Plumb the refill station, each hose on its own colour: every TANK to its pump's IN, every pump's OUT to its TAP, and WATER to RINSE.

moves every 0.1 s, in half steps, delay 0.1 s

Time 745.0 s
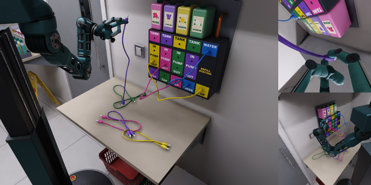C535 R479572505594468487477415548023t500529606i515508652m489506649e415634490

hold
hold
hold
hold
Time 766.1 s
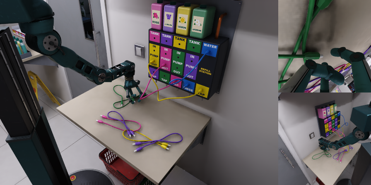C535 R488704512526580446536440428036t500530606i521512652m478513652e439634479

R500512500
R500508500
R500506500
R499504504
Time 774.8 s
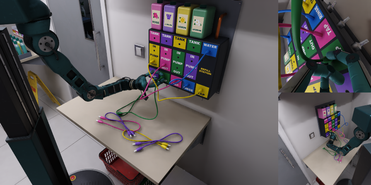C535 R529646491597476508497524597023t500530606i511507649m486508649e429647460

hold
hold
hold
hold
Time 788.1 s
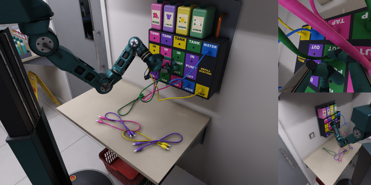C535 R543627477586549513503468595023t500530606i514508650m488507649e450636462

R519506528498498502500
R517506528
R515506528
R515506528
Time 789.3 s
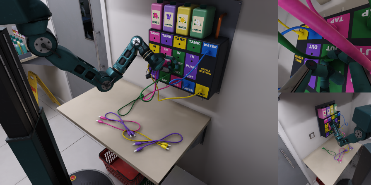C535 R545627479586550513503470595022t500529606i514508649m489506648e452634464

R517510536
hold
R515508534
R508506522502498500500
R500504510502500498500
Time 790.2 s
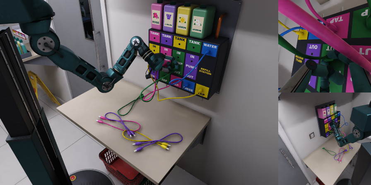C535 R544627479586549514503468595023t500529606i514508649m488507649e451635462

R494500499
hold
R495500497i494497496m505497496
Ri511506497m489506498
R496500497
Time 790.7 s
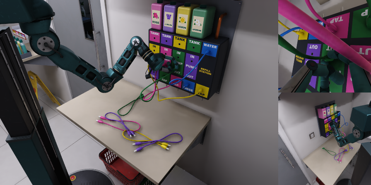C535 R544627478586549513503468595024t500530606i515509650m487507649e451635462

R496500499i511506497m489506497
R494500501i508505502m492505502
Ri503501505m498501504
Ri499499505m501499505
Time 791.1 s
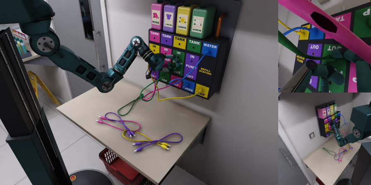C535 R545627478586549513504468595040t500530606i524514647m476514648e451635462

Ri498499504
Rm502499502
hold
hold
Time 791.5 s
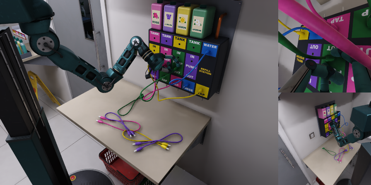C535 R544627478586549513504468595037t500530606i521512652m477513652e451635462

R485490501
R471476500
R450450494499498496500
R430432481504500491500
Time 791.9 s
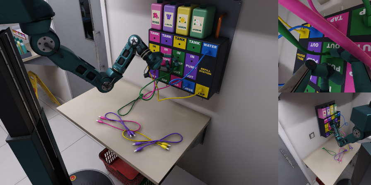C535 R540622478587548513503469595036t500529606i520512652m478513652e450636463

R412444461520510484500
R408480442537520477500
R414530441552530478500
R422566451561534482500
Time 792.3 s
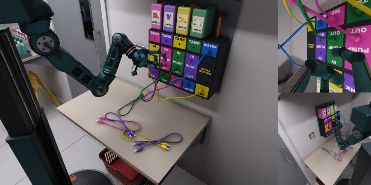C535 R522617468594532511508447585037t500530606i522513652m478513652e439644457

R429586471562534487500
R433588490559534492500
R434590513556532497500
R439592528554532503500
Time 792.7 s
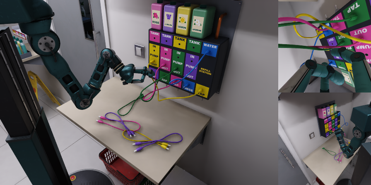C535 R508635465597524500520417552037t500530606i522513652m478513652e418653446

R443596537551532509500
R445604537548536514500
R446610521545542518500
R451612500544550524500
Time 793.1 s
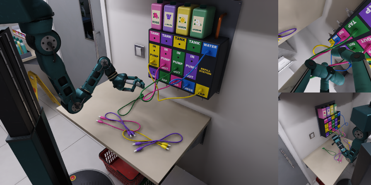C535 R496656472593534485536408514037t500530606i522513652m478513652e410654442

R460604467541556527500
R470596439539562529500
R476586421535564530500
R477578417533564529500
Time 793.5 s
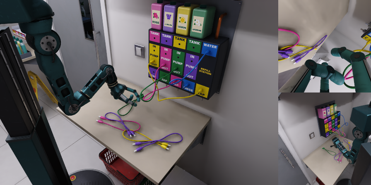C535 R489677461572557461550418471037t500530606i522513652m478513652e409654439

R476572421531564529500
R474568429527562526500
R477558444523554525500
R480548459518542520500
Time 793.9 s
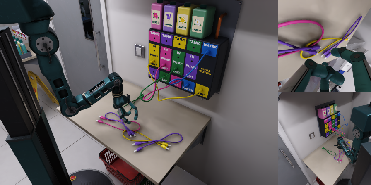C535 R483692446539577450543437436037t500529606i522513652m478513652e410654438

R487534475511530515500
R491522486506518509500
R497510495503508505500
hold
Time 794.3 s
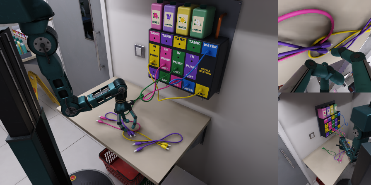C535 R480697442525583450537444426037t500530606i522513652m478513652e411654438

hold
hold
Ri497498500m504498500
hold
hold
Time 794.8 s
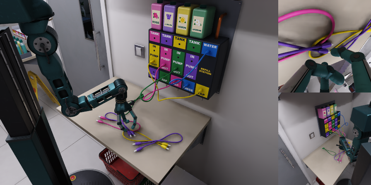C535 R480697442525583450537444426035t500529606i521512652m479512652e411654438

hold
hold
hold
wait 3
R498502498506500491500
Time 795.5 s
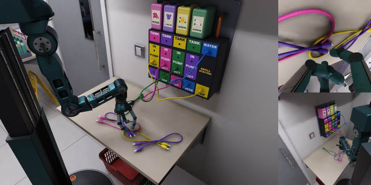C535 R480697442525583450537444426032t500529606i519511652m481511652e411654438

R495504495512500482500
R491506492518500475500
R491508492521500470500
R491510492523500466500
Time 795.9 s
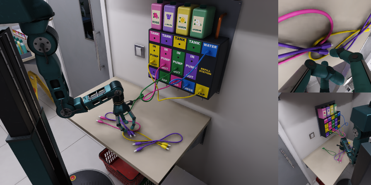C535 R480698441536583458530447421032t500530606i519511652m481511652e400655434

R491508492523500466500
R493506492520500472500
R497508495515500477500
R502512500509500486500
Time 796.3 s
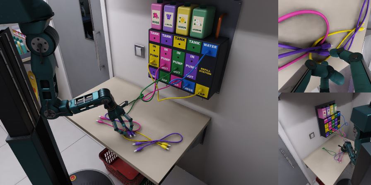C535 R479700440553579470519454413032t500530606i519511652m482511652e385653433

R505518505
R507518506
R505516505
R505510505
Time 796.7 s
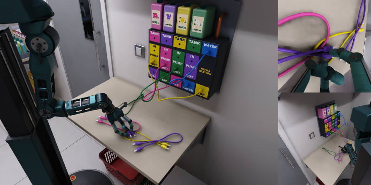C535 R480703441557577472517456412032t500529606i519511652m482511652e385653432

R504508503
hold
Rm499500501
Rm498501501
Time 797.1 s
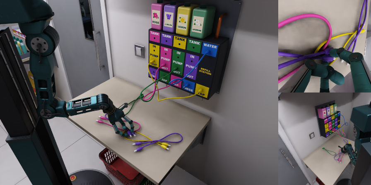C535 R480704441557577472517456412031t500530606i519511652m482510652e385653432

Rm498501502
Rm497502502
Ri491495500m498501501
Ri478487488m499501500
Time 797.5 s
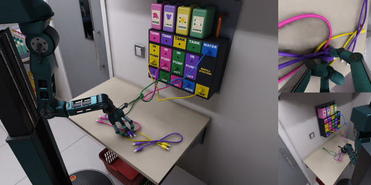C535 R480704442557577472517456412031t500529606i519511652m482510652e385653432

Ri477487486m518490494
Ri477487484m519489492
Ri479488483
Rm517490492
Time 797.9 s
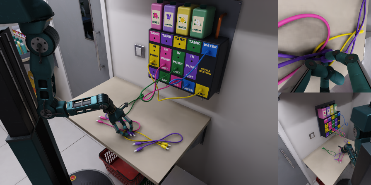C535 R481703442558577472517456412023t500530606i509505648m483510653e385653432

hold
hold
hold
hold
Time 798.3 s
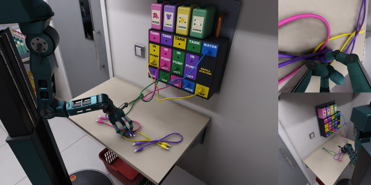C535 R481703442558577472517456412023t500530606i509505648m483510654e385653432

R498494510497498504500
R497482522493492503500
R493468554483480503500
R482460584473470501500
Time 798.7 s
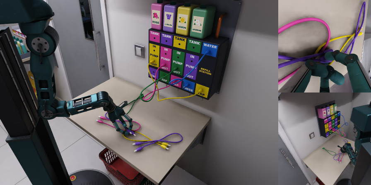C535 R480700446558576472523451416023t500530606i508504648m482511655e387653431

R470460606464464495500
R460466612461460490500
R449470614461460482500
R446472613467462473500
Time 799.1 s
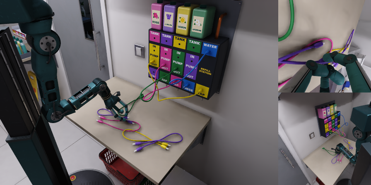C535 R473692469571563470538429440021t500530606i501501643m478513656e396654426

R437472614474466466500
R431470614481470463500
R427470613486474458500
R427470611491478455500
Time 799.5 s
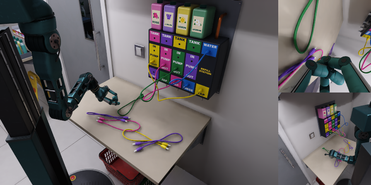C535 R460685492590537479527412460014t500530606i489494632m497502647e403655432

R446476583495484464500
R476486538
R497496505
hold
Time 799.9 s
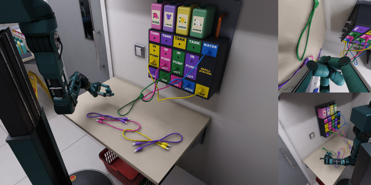C535 R453682503596522485515408463014t500530605i489494632m497501647e403655439

hold
hold
hold
Ri510506512m484509505 B500500500
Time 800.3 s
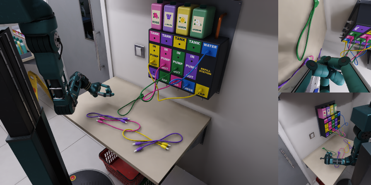C535 R453682503596522485515408463014t500530606i489494632m497501647e403655439

Ri521512517
Ri522513516
Ri521512511
Ri513508506
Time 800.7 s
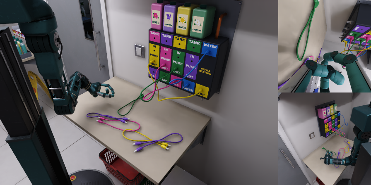C535 R453682502596522485515408463025t500529606i511506649m482510652e403655439

hold
hold
hold
hold
R509504494496500507500
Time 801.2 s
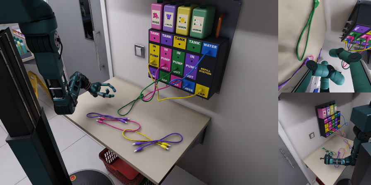C535 R453682503596522485515408463031t500530606i518510652m482511652e403655439

R520510484492500517500
R540520467488498530500
R555528452483496543500
R568534437482492556500
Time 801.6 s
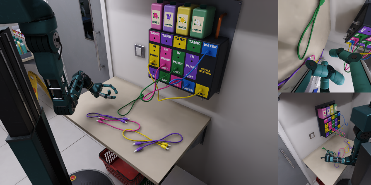C535 R458685498592536484530410469031t500530606i518510653m482511652e404655436

R572538429487488563500
R571538425491486561500
R567536426498484557500
R557532434502484549500
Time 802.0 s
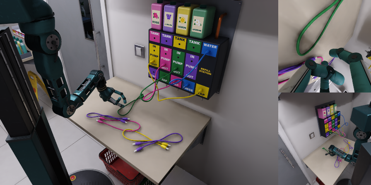C535 R472694484571569487567428481031t500530606i518510653m482511652e405655437

R544526444506486540500
R529518461505490526500
R518514475503494515500
R509508488
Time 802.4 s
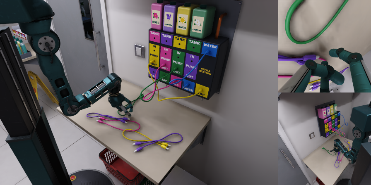C535 R480699474552585495584448486031t500529606i518510653m482511652e410654439

hold
R500500500
hold
hold
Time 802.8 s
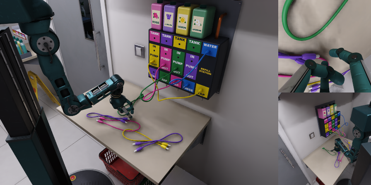C535 R480700473551586496585449486031t500530606i518510653m482511652e411654440

hold
R506506501502502500500
R509512504504504499500
R509520504504502501500
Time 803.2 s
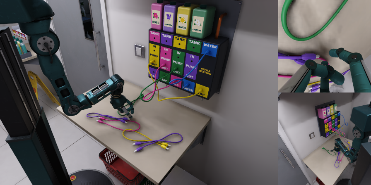C535 R481701473551586496585449485031t500530606i518511653m482511652e411654440

R507524504502500502500
R504522503501500504500
R502514500501500504500
R500506492
